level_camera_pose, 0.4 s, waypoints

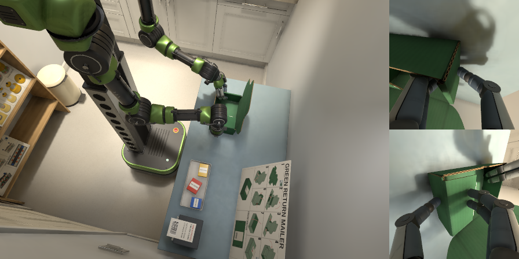R 137 1133 544, 17 82 55, 17 -57 80, 50, tips 0 -35 145, 12 33 146, -12 31 146. L 182 1174 735, 36 86 -36, 36 23 91, 4, tips 0 12 144, 12 -9 144, -12 -8 144. Base. Camera 2105, 1 91 41, 100 -1 0
R534783386517582555517443580050t500500500i500500500m500500500 L545793434536586464536523591004t500500500i500500500m500500500 B500500500

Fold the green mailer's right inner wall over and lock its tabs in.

R535785387511592538521461590050t500500499i500501500m500501500 L545794434536586464535523591000t500482491i500512495m500521488
